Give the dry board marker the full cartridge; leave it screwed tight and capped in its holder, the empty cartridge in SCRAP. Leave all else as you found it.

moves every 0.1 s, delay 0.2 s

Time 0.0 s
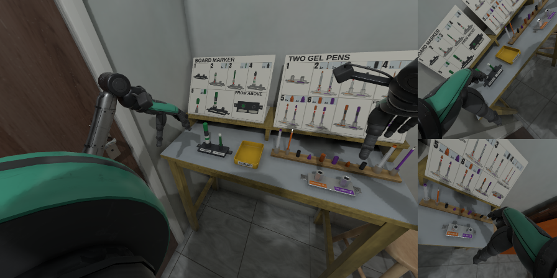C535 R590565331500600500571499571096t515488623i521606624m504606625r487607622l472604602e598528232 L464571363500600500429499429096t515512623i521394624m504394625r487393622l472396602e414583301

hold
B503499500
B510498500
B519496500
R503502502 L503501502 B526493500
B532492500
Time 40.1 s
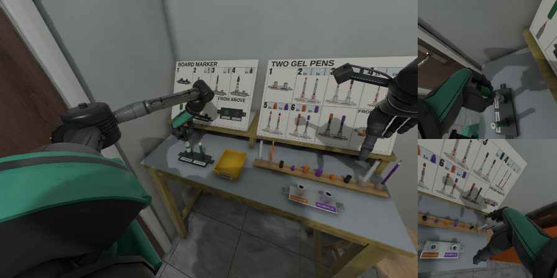C535 R590565331500600500571500571096t515488623i521606624m504606625r487607622l472604602e598528232 L466594393500600501600500492011t515467624i525440625m505441625r490457556l478458551e428541334

L498482501500518500500
L494482504500528500500
L483487512500538500500
L473493520500545500500
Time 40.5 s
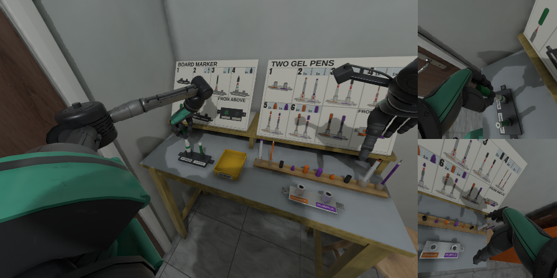C535 R590565331500600500571500571096t515488623i521606624m504606625r487607622l472604602e598528232 L465588394500600500596500474011t514467624i525440625m505441625r490457556l478458551e423539331

L468500524500550500500
L468507524501552500500e461495465
L473519519501549499500e470499469
L480530514501544499500
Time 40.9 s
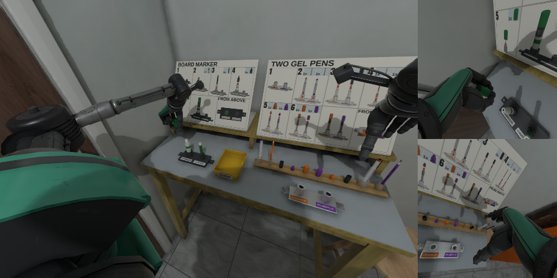C535 R590565331500600500571500571096t515488623i521606624m504606625r487607622l472604602e598528232 L453587404500600499551499414011t514467624i525440625m505441625r490457556l478458551e407536319

L487537509502538499500
L493541504502530499500
L498542501501517499500
L499540500
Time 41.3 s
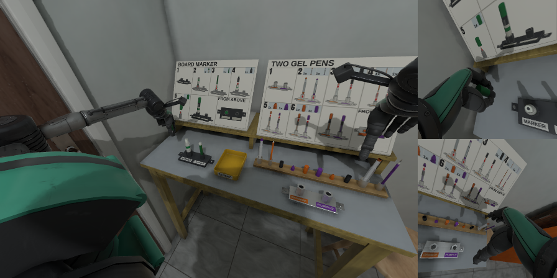C535 R590565331500600500571499571096t515488623i521606624m504606625r487607622l472604602e598528232 L447599408500600499501499400011t514467624i525440625m505441625r490457556l478458551e402535312

L500532500i496514495m501509497
L500521500
L500510500
L500503499
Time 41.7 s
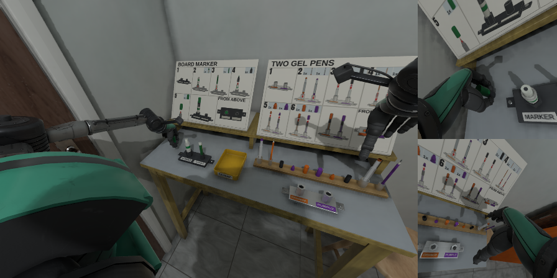C535 R590565331500600500571500571096t515488623i521606624m504606625r487607622l472604602e598528232 L447614408500600500491500400011t514467624i524440625m506441625r490457556l478458551e404536315

hold
hold
Lt501486495i499510496m500506497
hold
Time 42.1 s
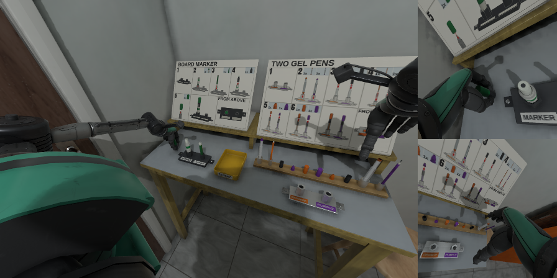C535 R590565331500600500571500571096t515488623i521606624m504606625r487607622l472604602e598528232 L447616408501600500491500400012t514468624i523441625m507441626r490457556l478458551e404536315

L500500500
L500502500t502485496i498509497
L500504500
L500505500
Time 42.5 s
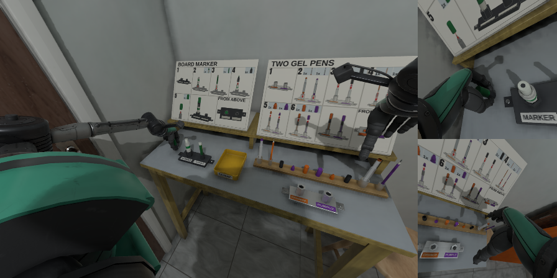C535 R590565331500600500571500571096t515488623i521606624m504606625r487607622l472604602e598528232 L447616408501600500491500400012t514469624i524441625m507441625r490457556l478458551e404536315

L500505500
L500505500
L500499500t502483495
Lt502482494i498510496
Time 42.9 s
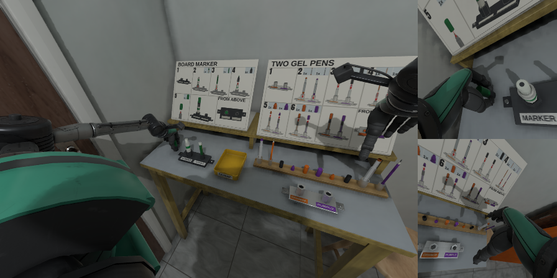C535 R590565331500600500571499571096t515488623i521606624m504606625r487607622l472604602e598528232 L447618408501600500491500400012t514469624i524441625m507441625r490457556l478458551e405537316

hold
hold
hold
hold
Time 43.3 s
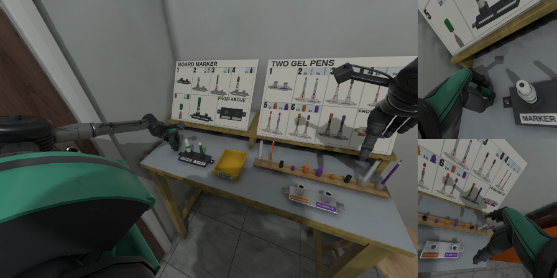C535 R590565331500600500571500571096t515488623i521606624m504606625r487607622l472604602e598528232 L447618408501600500491500400012t514468624i524441625m507441625r490457556l478458551e405536316

Lt502487496i499508497m499505498
Lt500496499i499503499m500502499
L500500499t500501500i500499500m500499500
Lt500501500m501498500
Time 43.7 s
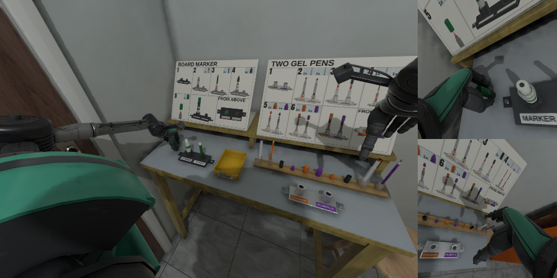C535 R590565331500600500571500571096t515488623i521606624m504606625r487607622l472604602e598528232 L447618408501600500491500400012t515468624i524441625m506441625r490457556l478458551e405536316

Lt500502500i500498500m500498500
Lt500502500i500498500m500498500
Lt500505500i500493500m500493500r500501501l500501501
Lt500506500i500492500m500492500r500501502l500500503
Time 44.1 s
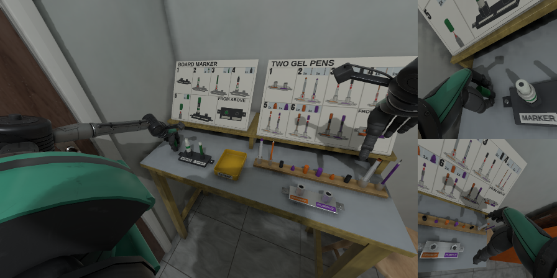C535 R590565331500600500571500571096t515488623i521606624m504606625r487607622l472604602e598528232 L447618408501600500492500400017t514471624i524439625m507439625r490457556l478458551e404536316

Lt501504500r500502506l500501504
Lr500501504l501502506
Lr501503504l501502503
Lr501502503l501501502
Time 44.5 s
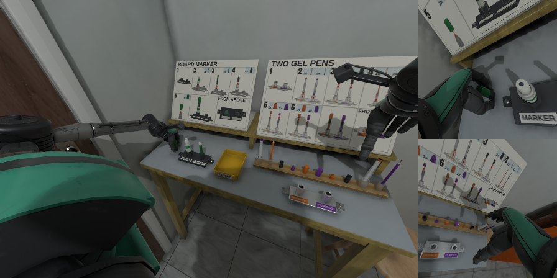C535 R590565331500600500571500571096t515488623i521606624m504606625r487607622l472604602e598528232 L447618408501600500492500400030t515476624i524431625m507431625r490459560l478459554e404536316

Lr500501503l500500502
hold
L500499500r500500502l500500502
L500494500r500499502
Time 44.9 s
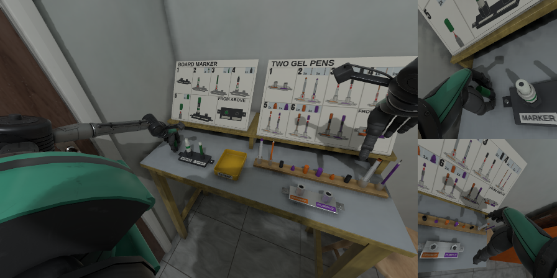C535 R590565331500600500571500571096t515488623i521606624m504606625r487607622l472604602e598528232 L447618408501600500491500400031t515476624i524431625m507430625r490461564l478460558e404536316

L499488500
L499480500l501501501
L500472499
L500461499
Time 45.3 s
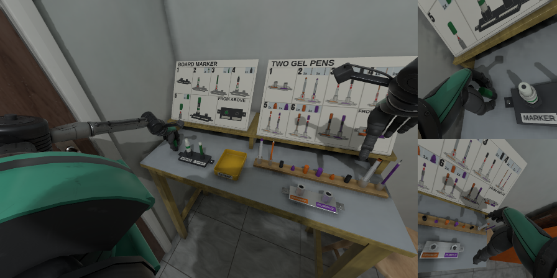C535 R590565331500600500571500571096t515488623i521606624m504606625r487607622l472604602e598528232 L447612408501600500491500400031t515476624i524431625m507430625r490460566l479461560e403536314

L502454498
L509455492
L519463485
L528476477
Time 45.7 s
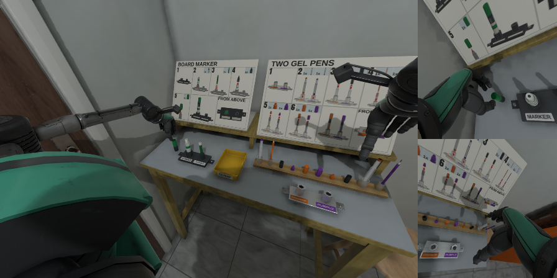C535 R590565331500600500571500571096t515488623i521606624m504606625r487607622l472604602e598528232 L449596406501600500492500400031t515476624i524430625m507430625r490460566l479461560e401534311

L534491472e499503499
L531506474500501501500
L525515480
L513521488
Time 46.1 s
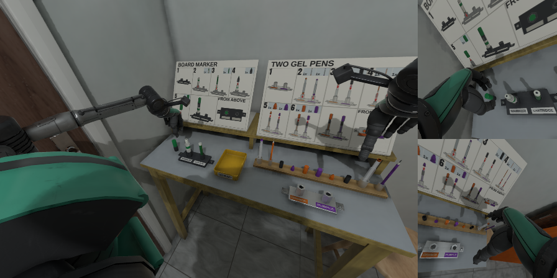C535 R591566331500600500571499571096t515488623i521606624m504606625r487607622l472604602e598528232 L461591396500600501491501400031t515476624i524430625m507430625r490460566l479461560e400535310

L505519496
L501512500
hold
hold
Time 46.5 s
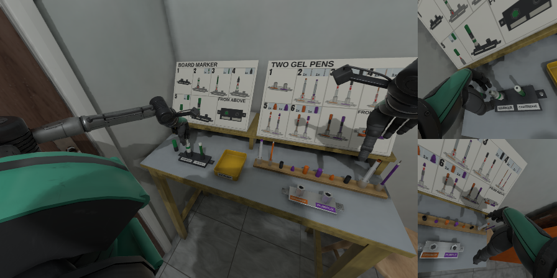C535 R591566331500600500571500571096t515488623i521606624m504606625r487607622l472604602e598528232 L465598393500600500491500400031t515476624i524430625m507430625r490460566l479461560e401535311

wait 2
L501500500t500495500i500505500m500505500
L502500501
Lt500495500i500505500m500505500
Lt500496500i500505500m500506500
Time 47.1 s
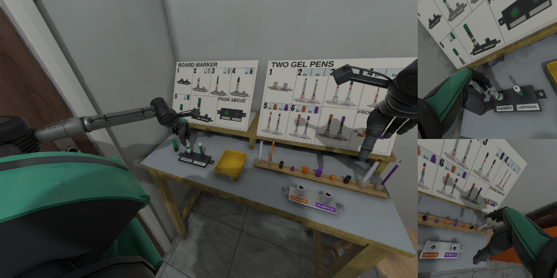C535 R591566331500600500571500571096t515488623i521606624m504606625r487607622l472604602e598528232 L465598394500600500491500400023t515472624i524435625m507435625r490460566l479461560e401535311

Lt500496500i500505500m500505500
Lt500496500i500505500m500506500
Lt500496500i500505500m500506500
Lt500496500i500505500m500506500
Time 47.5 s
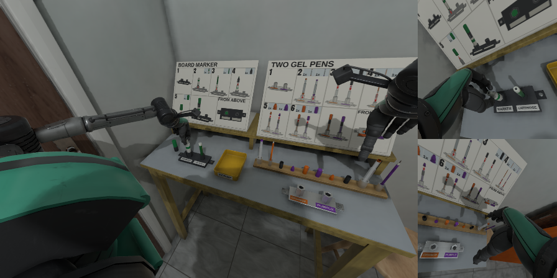C535 R591566331500600500571500571096t515488623i521606624m504606625r487607622l472604602e598528232 L465598394500600500491500400013t515468624i524440625m507440626r490460566l479461560e401535311

Lt500496500i500505500m500506500
Lt500495500i500506500m500506500
Lt500497499i499502499m499502499l500500499
Lt501492497i499503498m499502498r500500498l500500498
